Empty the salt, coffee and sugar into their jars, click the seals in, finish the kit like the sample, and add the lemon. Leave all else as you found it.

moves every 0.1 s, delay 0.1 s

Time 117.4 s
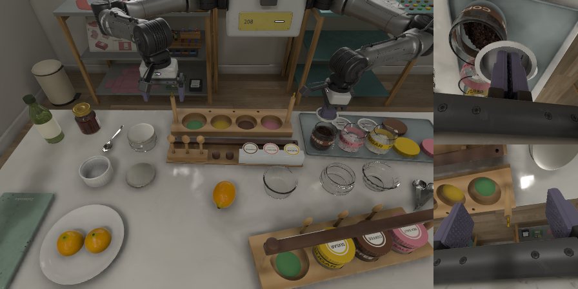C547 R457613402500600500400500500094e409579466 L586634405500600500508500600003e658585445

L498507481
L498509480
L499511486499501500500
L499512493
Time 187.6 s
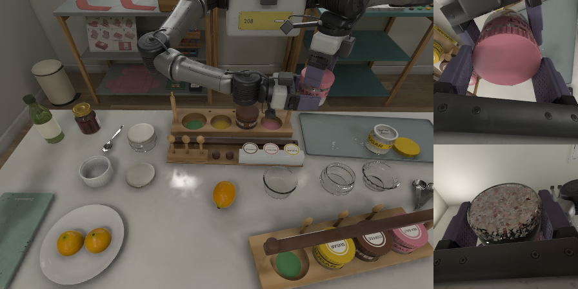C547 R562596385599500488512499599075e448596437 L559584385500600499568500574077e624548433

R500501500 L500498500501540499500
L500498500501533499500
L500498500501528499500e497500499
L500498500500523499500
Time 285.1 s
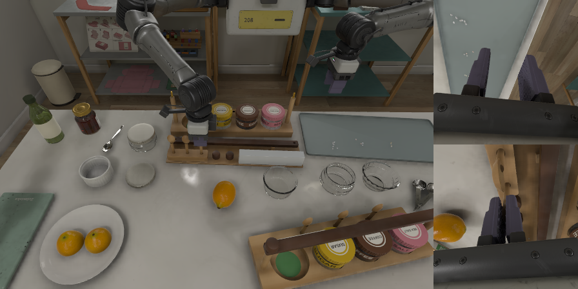C547 R484638379500600500505500600006e438565441 L589617420500600500501500600038e664565451

R501476507
R501471515e490481510
R503472528500499500500e484477516
R504476540
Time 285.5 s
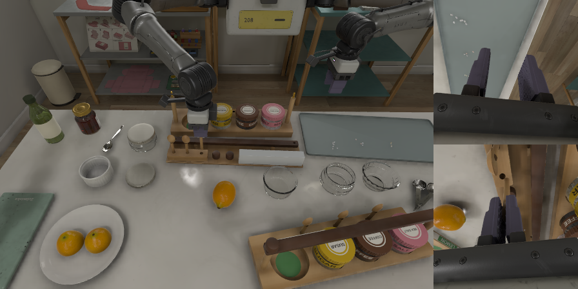C547 R485629382500600500505500600006e435559443 L589617420500600500501500600038e664565451

R504481548
R505485553501499500500
R506488555e480488522
R506491554e482490521
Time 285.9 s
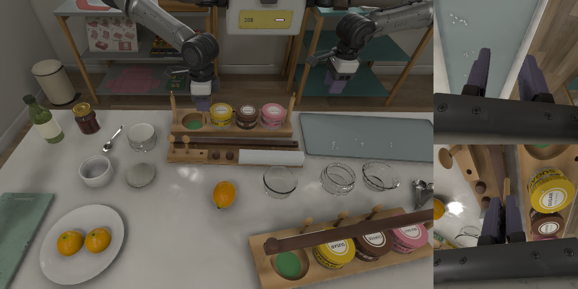C547 R486620402500600499503501600006e426552452 L589617420500600500501500600038e664565451

R505501551e485496517
R505512547501499500500e487502512
R504522538
R503528527 L500500500
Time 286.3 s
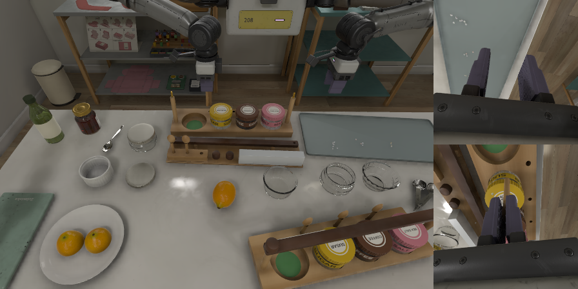C547 R488620424500600499502501600006e419550460 L589617420500600500501500600038e664565451

R502526516
R501519508
R500510502
hold
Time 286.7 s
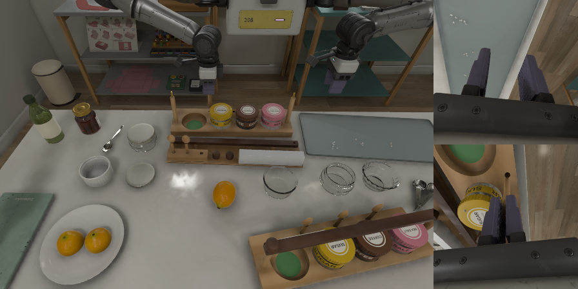C547 R489631432500600500502500600006e418555459 L589617420500600500501500600038e664565451

hold
hold
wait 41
R501502500
R502504501
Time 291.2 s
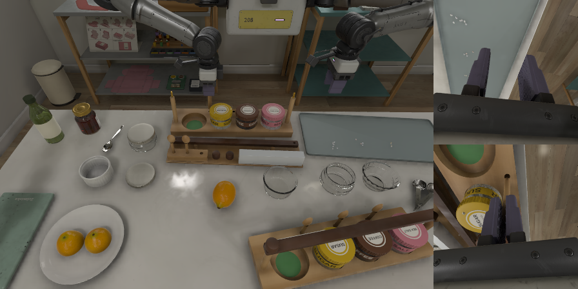C547 R489631432500600500502500600006e418555459 L589617420500600500501500600038e664565451

R502507501
R501509500
R500511500
R500512500e501503497
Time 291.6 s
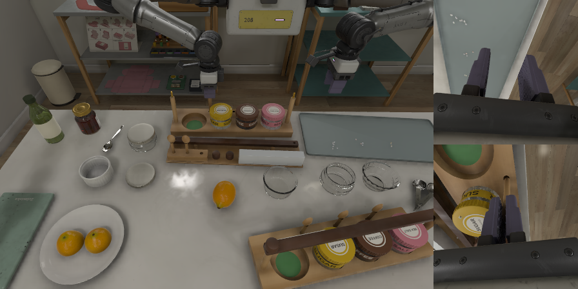C547 R490635432500600500502500600006e419557458 L589617420500600500501500600038e664565451

R500512500e501503497
R500510500e502504497
hold
R500501500
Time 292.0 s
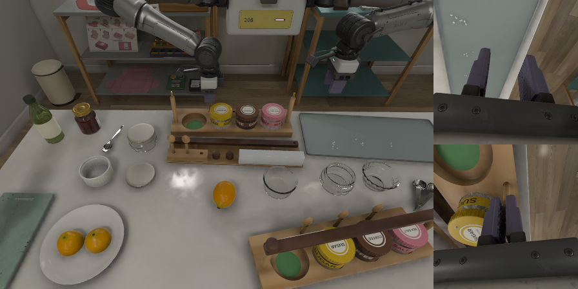C547 R490639432500600500502500600006e420558456 L589617420500600500501500600038e664565451

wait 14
R500500500500500500511
hold
hold
hold
hold
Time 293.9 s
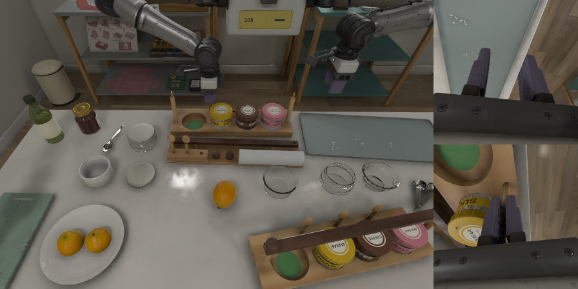C547 R490639432500600500502500600010e420559456 L589617420500600500501500600038e664565451

hold
hold
hold
hold
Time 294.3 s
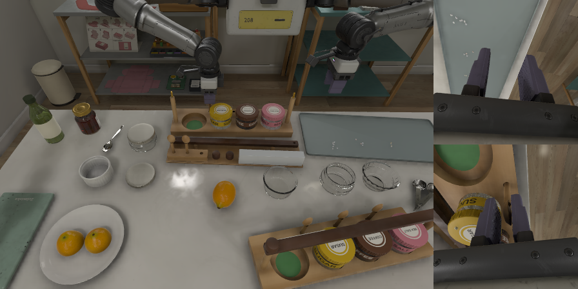C547 R490639432500600500502500600017e420559456 L589617420500600500501500600038e664565451

hold
hold
R500494500
R500486500
